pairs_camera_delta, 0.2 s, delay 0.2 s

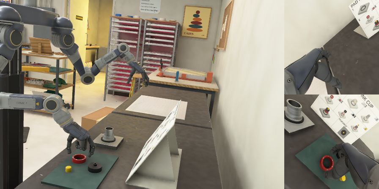R -264 245 1093, -11 97 21, 99 10 3, 70, tips 15 4 124, 24 90 126, 6 89 125, -10 40 66, -21 39 59. L -32 -70 1631, -11 97 21, -96 -16 24, 96, tips 15 12 123, 21 -106 124, 4 -106 125, -13 -107 122, -28 -104 102. Base. Camera 1286, 11 -97 -21

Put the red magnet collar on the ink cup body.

R: position x=-1 y=+11 z=+2 rotation rx=+0.0 ry=+0.1 rz=+0.0 grip=+1 thumb thumb_x=-1 thumb_y=-1 thumb_z=+0 index index_x=+0 index_y=+0 index_z=+0 middle middle_x=+0 middle_y=+1 middle_z=+0 ring ring_x=+0 ring_y=+0 ring_z=+0 little little_x=+0 little_y=+0 little_z=-1 | L: position x=+0 y=+0 z=+0 | base forward=+0 left=+0 turn_left=+0.0
